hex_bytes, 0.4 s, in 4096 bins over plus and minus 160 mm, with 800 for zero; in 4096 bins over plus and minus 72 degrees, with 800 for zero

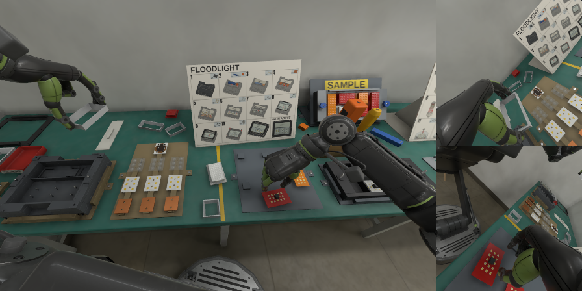R 168 452 241, 0 100 0, -97 0 -22, 26, tips 15 18 124, 15 75 125, 6 44 74, -10 40 66, -21 39 60. L -307 234 314, 0 100 -2, -21 -1 -98, 74, tips 15 -3 125, 23 -92 126, 6 -92 125, -10 -43 56, -22 -42 51. Base. Head 12 48. Camera 506, 0 74 67, 100 0 0

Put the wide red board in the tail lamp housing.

89F797891800800800D1E8018168018027E28018027FD80E8017F880E8107F78098058047FD800800800604800800800800800800800800800800800800800800800800800800800800
